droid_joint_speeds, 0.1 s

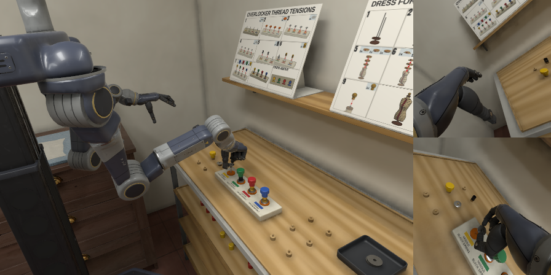R joints -50 27 50 88 3 -74 -31, 523 -38 67, -1 8 -100, 87 50 3, 10, tips 18 29 107, 18 63 108, 6 45 63, -10 43 56, -22 41 51. L joints 22 -7 30 127 52 -72 -43, 399 351 201, 50 0 -87, -87 0 -50, 96, tips 15 12 123, 21 -106 124, 4 -106 125, -13 -107 122, -28 -104 102. Torso joints 588. Base. Camera 93 -819 589, 36 84 -41, 90 -43 -8

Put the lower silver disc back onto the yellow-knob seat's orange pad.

[0.00, -0.08, 0.01, -0.14, 0.07, 0.19, -0.03, 1.00, 0.000, 0.000, 0.000, 0.000, 0.000, 0.000, 0.000, 0.000, 0.000, 0.000, 0.000, 0.000, 0.000, 0.000, 0.000, 0.00, 0.00, 0.00, 0.00, 0.00, 0.00, 0.00, 0.00, 0.000, 0.000, 0.000, 0.000, 0.000, 0.000, 0.000, 0.000, 0.000, 0.000, 0.000, 0.000, 0.000, 0.000, 0.000, 0.000, 0.000, 0.000, 0.00]
